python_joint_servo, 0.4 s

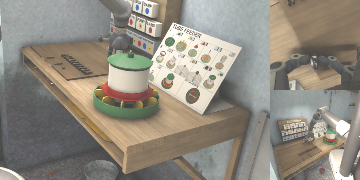R joints -41 58 -18 73 7 60 -99, 640 355 869, -1 5 -100, -17 98 5, 17, tips 0 -23 157, 30 118 163, 0 17 159, -30 119 162. Torso joints 802. Camera 703 -1223 1433, 2 92 -40, 100 2 10
arm.servo_j([-0.715, 1.017, -0.313, 1.270, 0.123, 1.049, -1.728])
arm.gripper.move(0.017)
arm.move_thumb(0.000, -0.023, 0.157)
arm.move_index(0.030, 0.118, 0.163)
arm.move_middle(0.000, 0.017, 0.159)
arm.move_ring(-0.030, 0.119, 0.162)
torso.move(0.802)

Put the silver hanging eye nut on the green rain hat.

arm.servo_j([-0.643, 0.865, -0.305, 1.344, 0.032, 1.147, -1.897])
arm.gripper.move(0.001)
arm.move_thumb(0.000, -0.015, 0.154)
arm.move_index(0.030, 0.105, 0.171)
arm.move_middle(0.000, 0.008, 0.154)
arm.move_ring(-0.030, 0.107, 0.170)
